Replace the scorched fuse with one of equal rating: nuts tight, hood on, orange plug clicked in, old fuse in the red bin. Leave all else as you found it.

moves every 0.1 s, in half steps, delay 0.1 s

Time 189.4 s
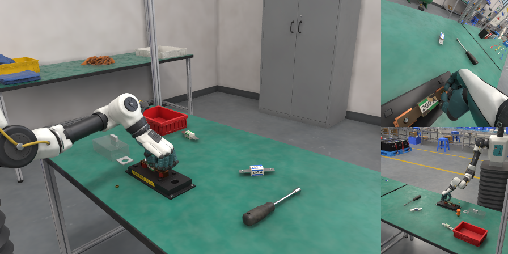C520 R471617472493599508595509471000t518538605i519559607m506544573r490540565l479539559e392570419

Ri500498499r499501498l500501498
Rt500503499
R498496501502484499500i500497499m500500499r500501499
R500496500505442496500t500504498m500500498r500500499l500500499
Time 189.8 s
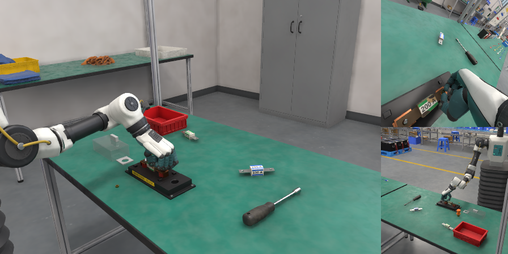C520 R471617472493599508595509471000t518537605i519558607m506544570r490541562l479540556e392570419

R502498499508406492500t501505498i501496498r500500498
R500498500508394492500i501495498m500500498l500500498
R500498500508398492500t500506497r500501498
R499498503508404492500t500506497i501493497m500500498
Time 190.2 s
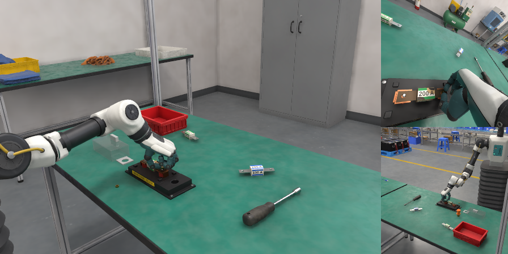C520 R472617472492599507596505529000t518538605i519559607m506544568r490541561l478540555e394570404

R499498503508414492500t500507496
R497498503508418494500t501508496i502492496r500501499l501501499
R496500502507418495500
R496500502507420495500i502490495m500501499r500501498l500501499
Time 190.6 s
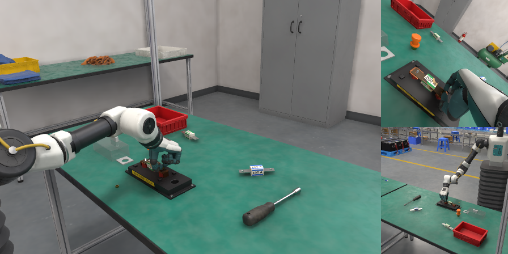C520 R472617472493600507557498582000t517538605i518559608m506544566r490542559l478541554e404564394

R494500502505422496500t502509495m500501498l500500499
R494500502505422496500i501489494l500500499
R494500502507428495500t502508496i501491495
R493500503506454498500t501503499i501497499m500500501
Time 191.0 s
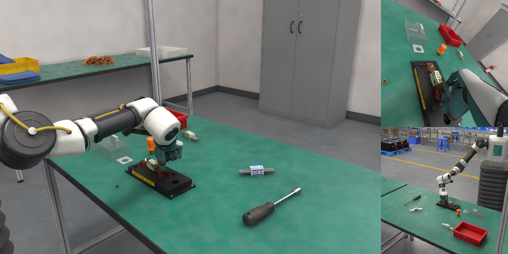C520 R473617473493600507501493600000t517538605i519559608m506545565r490543558l478541552e415557399

R494500501500490500500t500499500i501501500l500500501
R493500499496532502500t500498500i500502500r500500501
R494500496493564505500
R496498495494576507500
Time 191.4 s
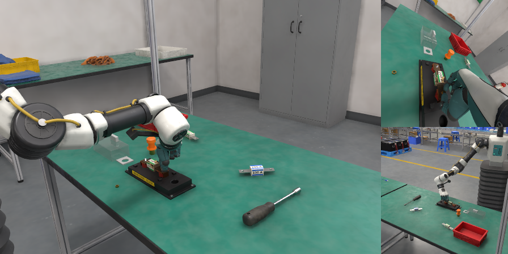C520 R473617473493600507491492599000t517537605i519559607m506545566r490543558l478541553e416556401

R497496497495580504500
R497496499495580504500
R498496501495580504500
R497498499493582505500i501500500
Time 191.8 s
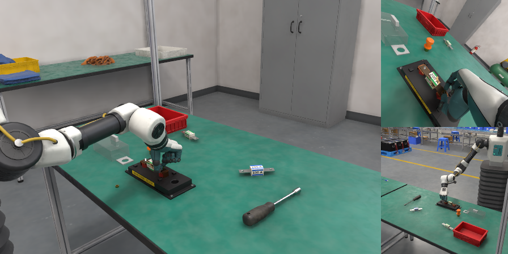C520 R472617472492599507548497588002t517536605i519561608m506545566r490543558l478541553e406563393

R497498499493584505500
R497496499493594505500
R496496500492600506500t501502501i499497500m500499509r500498508l501498506
R494498501490606507500t501503501i499495500
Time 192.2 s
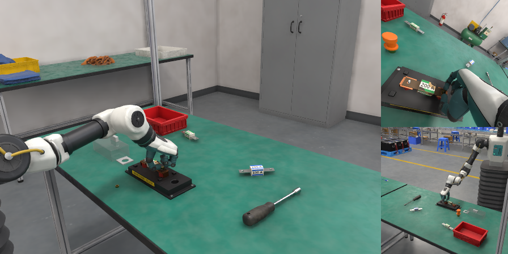C520 R472617472493599508591503541002t517536605i520561608m506545566r490543558l478541553e396570400

R496496502490604507500i499500500
R496496502493572505500
R496496502496530502500t500501498i500496498m500500499
Rm500500498r500500498l500500499
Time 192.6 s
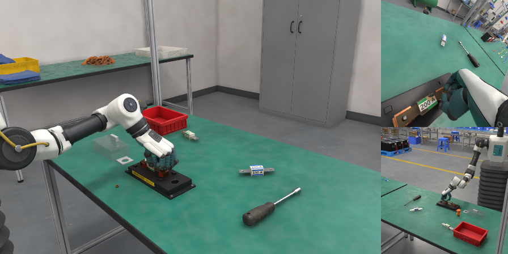C520 R471617472493599509596509473000t518538606i518560608m506544574r490541566l479539559e392570418

Rm500500497r500500497l500500498
R498496501498498501500t501503499i501496499m500500497l500500497
R498498501501464497500m500500497r500500497
R500498500506420493500t501503499m500500497r500500497l501501498
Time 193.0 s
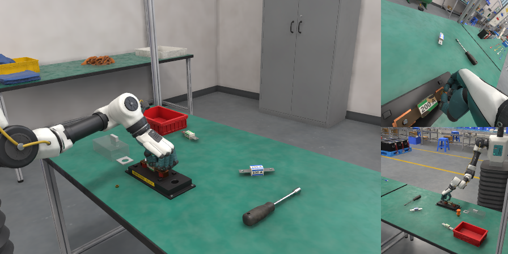C520 R471617472493599508595509471000t517537606i518557607m506544571r490541564l479539557e392570419

R500498500508398492500i500497499m500500497r500500497l501501498
R500500500508394492500m500500497r500500497l500501498
R498500501508398492500i500496498m500500497l500500498
R496498502506410493500m500500497r500501498l500500498
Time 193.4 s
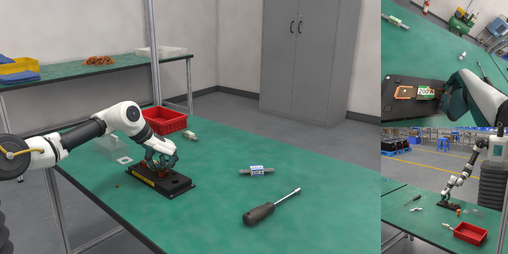C520 R472617472493600507592504538000t518537606i518558608m506544567r490541560l479540554e395570402

R497500503507416495500t500503498i501495497r500501498l500501498
R494500502507418495500m500501498
R494500502507420495500r499501498l500501499
R496500502507420495500t501503499l500501499
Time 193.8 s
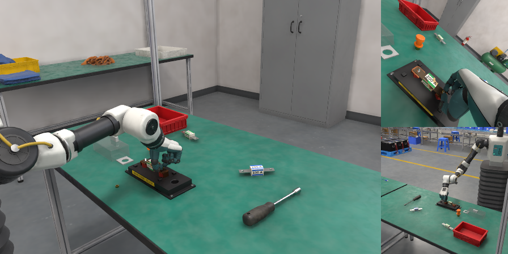C520 R473617472494600507550497586000t517537605i518558608m506544564r490541558l478541552e406563394

R496500500507420495500i501495498m500501499
R496500500505422496500r500501499
R494498501505440496500
R494496501504470498500
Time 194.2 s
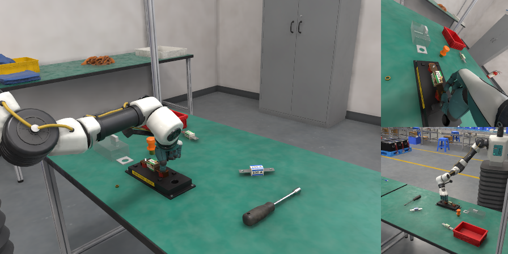C520 R473617473494600507493493600000t517537605i518558607m506545563r490542556l478542551e416557401

R493494499
R495492498
R495490498
R496488500
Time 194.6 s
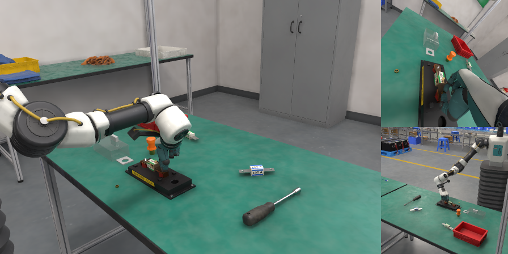C520 R473616473493599508480491598000t517537606i518558608m506546563r490543556l478542551e417555404

R496486500
R497486499t500503499i500497499
R497490499
Rt499501502i500498502m500498512r500497510l501497509
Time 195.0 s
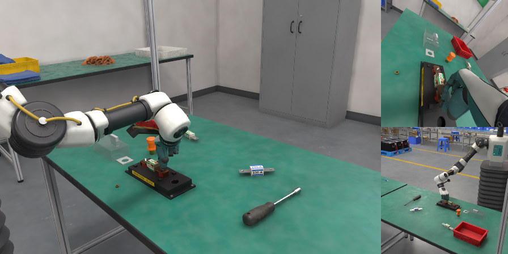C520 R472615473493599508480491598000t518540604i519553606m506545563r490543556l478542551e418555403

Rt500502502i500498502
Rt500503501
Rt500501499i500498499m500500502l500500501
Rt500502498i500497498m500500498r500501498l500500498
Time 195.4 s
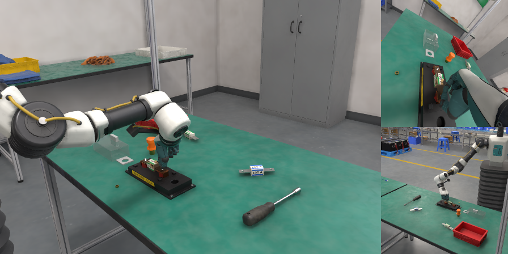C520 R472614473493599508480491598000t517541607i519553608m507543574r490540565l479539560e418555402

Ri501497498m500500497r500500497
Rr500500498
R498500501t500500499i500501499
R500502500500508500500t500496500i499505500m500500502r500500502l500500501
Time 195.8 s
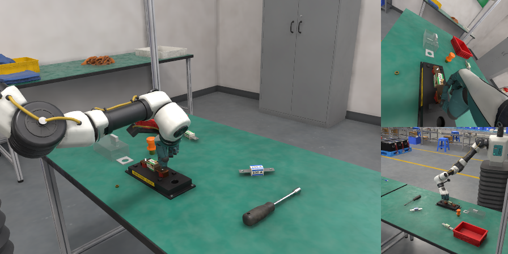C520 R472614473493599508480491598000t517541606i519552608m507543571r490540563l479539558e418555402

R499502498497538503500t500493501i498508500l500500502
R498500496493566505500t500494501i499507501r500500502
R496498495494578507500m500500501
R495496498496580506500i500501500
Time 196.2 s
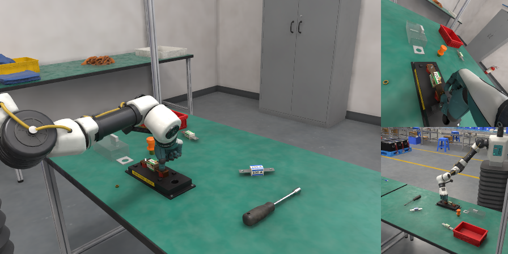C520 R473615472493599507515494599002t517534607i518560608m507543573r490540565l478539559e414558397

R496496500495578504500
R496498500495580504500
R497500499493582505500
R497500499493586505500
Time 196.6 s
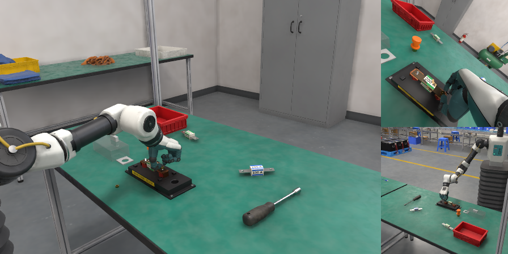C520 R472615472492599508568499573003t517534607i518560608m507543574r490540566l478539560e404564393

R496498502492594506500
R496500500491604508500
R496500500491610508500
R494500502490604507500
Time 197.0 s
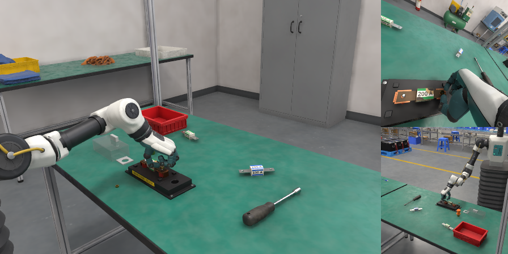C520 R472616471492599509599507509003t517534607i518560608m507543574r490540566l478539560e394571405

R494502502493562503500
R496504502496522500500
hold
hold
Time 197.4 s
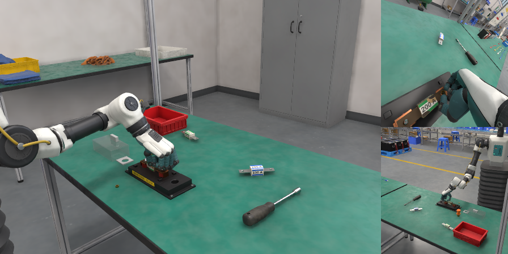C520 R471617472493599508595509471003t517534607i518560608m507543574r490540566l478539560e392570419

hold
Rt500505500i500495500
hold
Ri500495500
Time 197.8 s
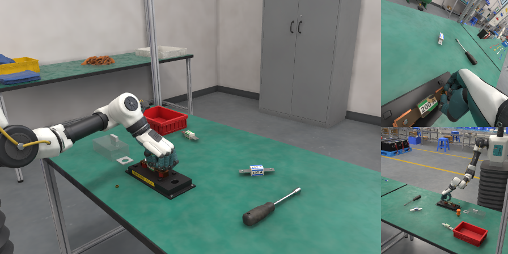C520 R471617472493599508595509471000t517536607i518558608m507543574r490540566l478539560e392570419

Rt500498499i500499499
Rt501501498i501497498m500500499r500500499l501500499
Ri501496497m500500497r500500497l501500497
R498498501502476499500t501503498
R500498500505432496500i501495498m500500497r500500497l500500497
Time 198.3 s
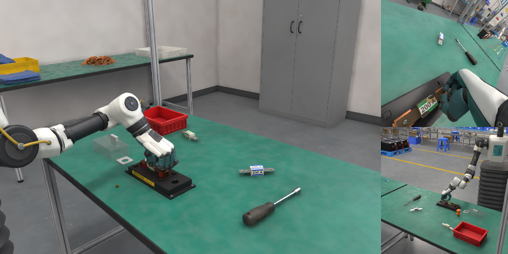C520 R472617472493599508596509473000t517536606i519557608m507543572r490540564l479539558e392570419

R500498500508402492500t501503499m500500497r500500497l500500498
R500498500508396492500m500500497l501501498
R498498501508398492500m500500497r500500497l501501498
R497498503508406492500t500503499m500500497l500501498
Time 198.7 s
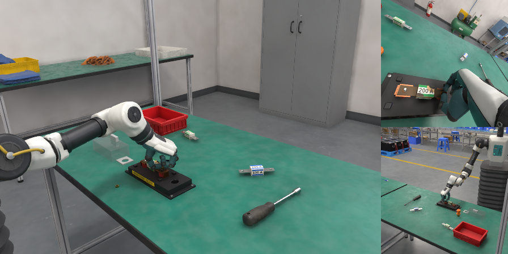C520 R472617472493599507591504542000t518537605i519557608m507543568r490540561l479540555e395570403

R497500503508414492500m500500497r500501497l500500498
R496500502507418495500m500500497l500500498
R496500502507420495500l500501498
R496500502507420495500m500501498r500501499
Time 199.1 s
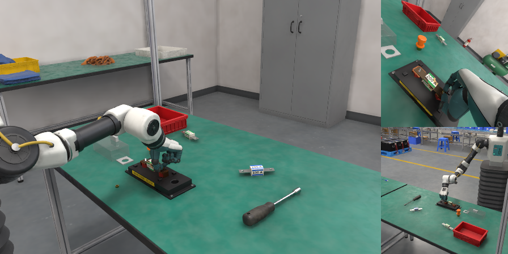C520 R473617472493600507547497588000t517537605i519557608m507543564r490541557l479540552e405564394

R496500500505422496500
R496502500505422496500
R494500501505432496500m500501499r499501499
R494498501504460498500
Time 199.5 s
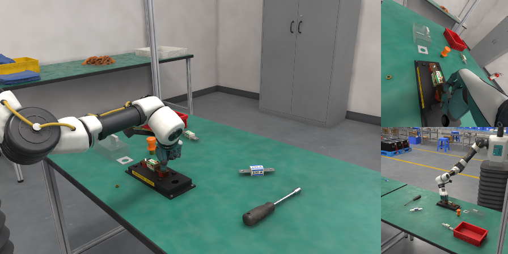C520 R473617473493599508491492599000t517537605i519557608m507544563r490541557l478541551e415557400

R495496498
R495494498500498500500
R495492498
R495490498
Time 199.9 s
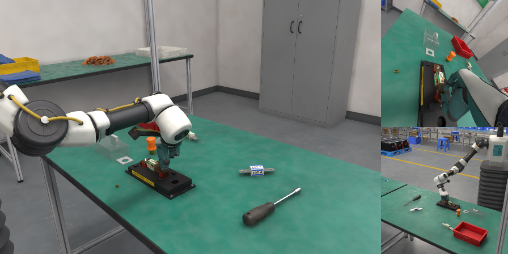C520 R473616473493599508480491597000t517536606i519557608m507545562r490542556l478541551e418555404

R497488497
R497488497
R497488499
Rt502505498i501495497r500501499
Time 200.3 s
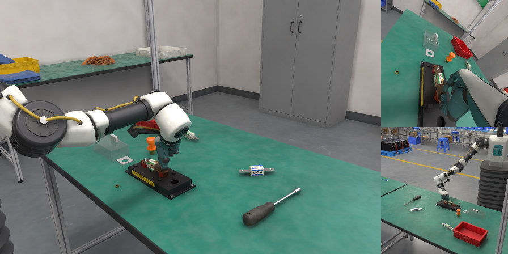C520 R472615473493599508480491598000t517536606i519556608m507545562r490542556l478541551e418555403

hold
hold
hold
hold
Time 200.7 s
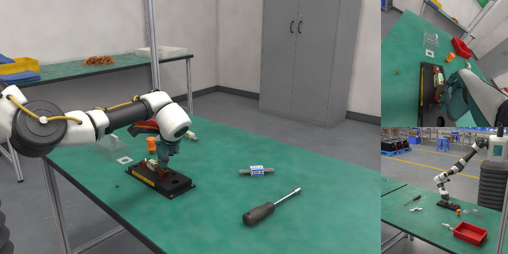C520 R472614473493599508480491598000t518536606i519556608m507545562r490543556l478541551e418555403

R498494501
hold
hold
R491480493499506498500
R482468484497512499500
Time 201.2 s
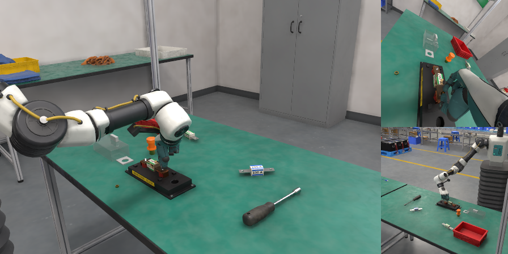C520 R472614473493599508481491598000t518536606i519556608m507545562r490543556l478541551e418554403

R466474471497522499500
R454486463497534499500t501504498m500500501r500500501
R446494460496538500500
R446494460496538500500i500496498
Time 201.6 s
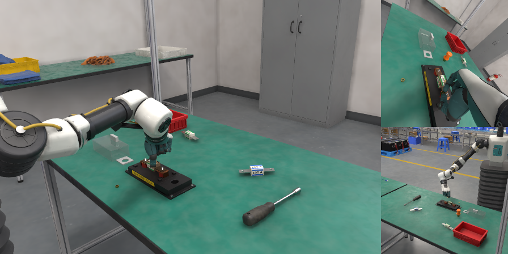C520 R465610466495600506500494600000t518536606i519556608m507545563r490543556l478541551e414555386

R448498464495538498500
R451502467495538498500
R457514470497538499500
R466528475497538499500
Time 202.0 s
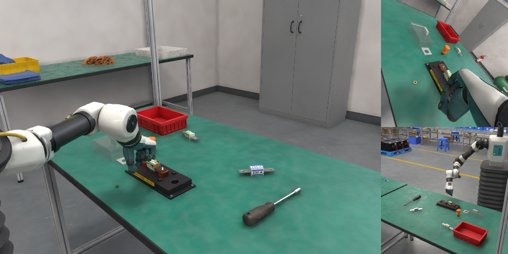C520 R454610458498600504528497596000t518536606i519556608m507545563r490543557l478541551e407553368

R473542483496538500500
R480548489495534498500
R486544493495526498500
R491538495496518500500
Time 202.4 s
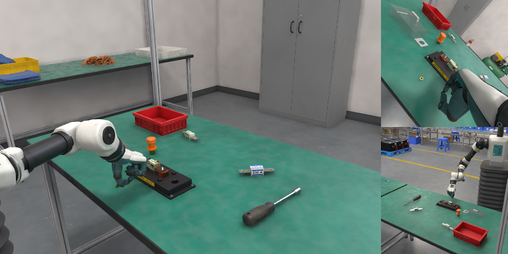C520 R449620454500600501552499585000t518536606i519556608m507545563r490543557l478541551e393561367

R496532500497510499500
R498526501499504498500
R498522501
R499518503
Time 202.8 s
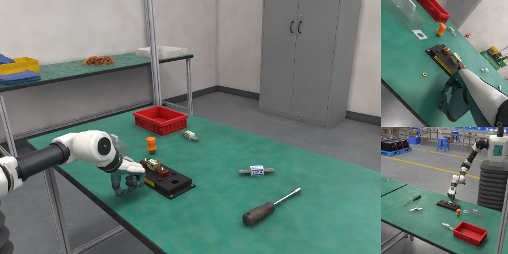C520 R448627453500600500558500581000t518536606i519556608m507545563r490543557l478541551e386566371

R499510503
hold
R498500501
hold
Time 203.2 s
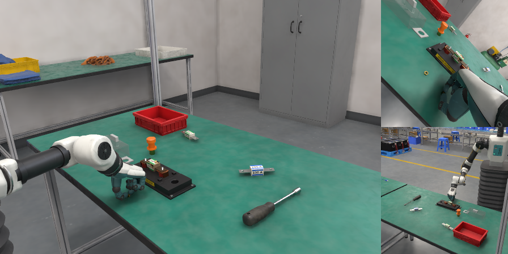C520 R448629454500600500558500581000t518536606i519556608m507545563r490543557l478541551e385567372

Rt500503499i501497499m500500501l500500501
Rt500501500i500499500l500500501
Rt500499500i500501500m500500499l500500499
Rt500496501i499503500m500500499l500500499
Rt500494501i499505500
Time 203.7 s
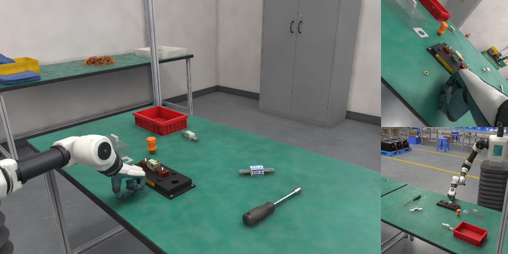C520 R448629454500600500558500581000t518536607i519556608m507545564r490543557l478541552e385567372

Rt500497500
Ri500504500m500499504r500500502l501499503
Ri500502500m500498507r500500504
Rm500498508r500499503l501498504
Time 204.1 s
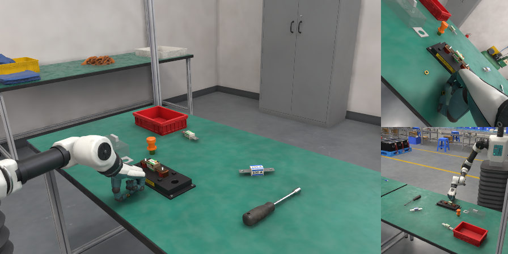C520 R448629453500600500558500581007t518532607i518561608m507545564r490543557l478541552e385567372

Rm499500506r500497504l500499504
Rm499500504r500498504
Rr500498503l500500503
Rm500500502r500500502
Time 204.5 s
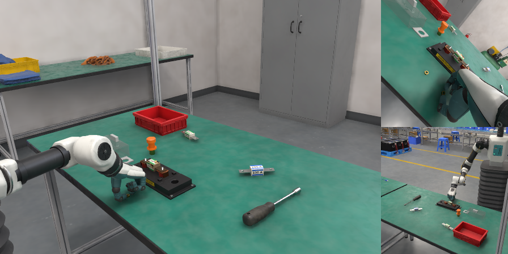C520 R448629453500600500558500581006t518532607i518563608m506543572r490540563l478539557e385567372

Rr500500502l501500502
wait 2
R501498502
Rr500500501
hold
R499498503
hold
R499490503
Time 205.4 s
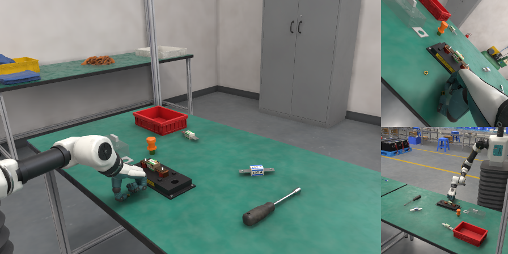C520 R449629454500600500558500581006t518532607i518563608m506543574r490540566l479539559e385567372

R498474501
R500460500501502502500
R503450503504502505500
R507440506509504511500
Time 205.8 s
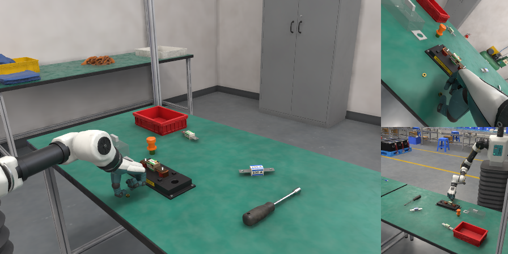C520 R449624454500600500559500581006t518532607i518563608m506543574r490540566l479539559e387565370

R512430508517508519500
R517428514521510524500
R521434519522510526500
R529442527522510526500
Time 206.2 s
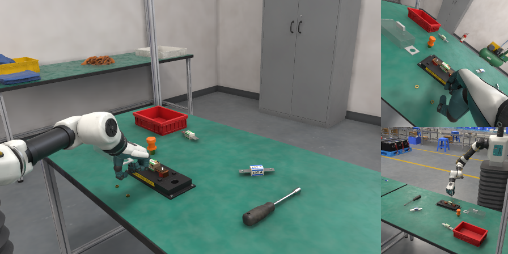C520 R451611456488599512563498578006t518532607i518563608m506543574r490540566l479539559e400554362

R536454534522508526500
R547466543521508524500
R553476549521510524500
R551480548521510524500
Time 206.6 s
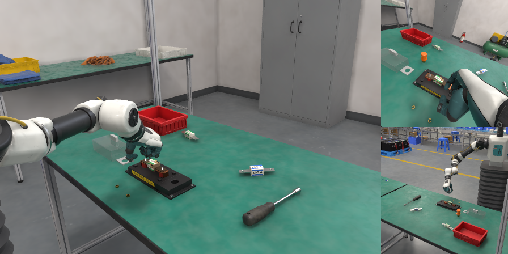C520 R459600463471591529568498573006t518532607i518563608m506543574r490540566l479539559e412546364

R545482544520508522500
R535484535515506515500
R521490524508506509500
R509492511504504505500
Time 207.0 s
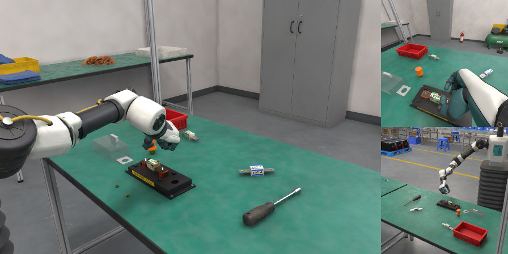C520 R469597473460581543573500569006t518532607i518563608m506543574r490540566l479539559e416549375

R502494504
hold
R498498501
hold
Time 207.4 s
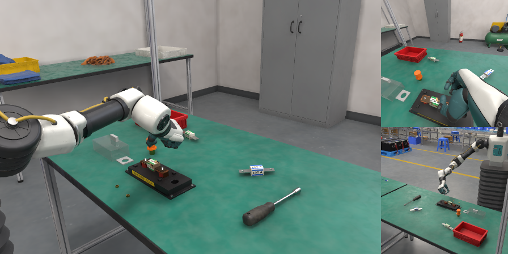C520 R470596474459579546574500567006t518532607i518563608m506543574r490540566l479539559e416550377

Rt499499501i499501502m500500501
Rt500492509i499510511m500501509
Rt500480517i498524517m499515535
Rt501466516i505536513m499537547
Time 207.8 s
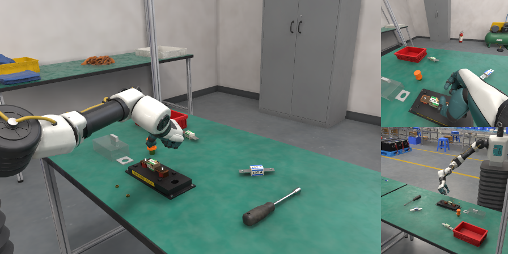C520 R470596475459579546574500567015t518527613i517570616m506543581r490540566l479539559e416550378

Rt499469507i507530504m499557537
Rt497478499i503515498m501541516
Rt497489497i503505498m501526501
Rm501512499
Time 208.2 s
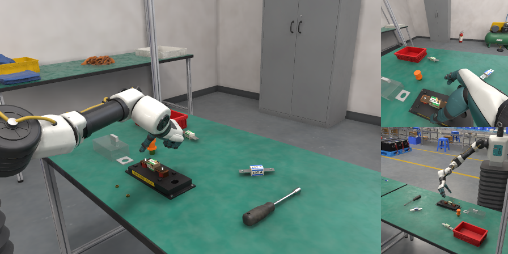C520 R470596474459579546574500567093t516491624i521603625m505597626r490540566l479539559e416550378

hold
hold
hold
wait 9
R492516506t500506502i500499500m500496500
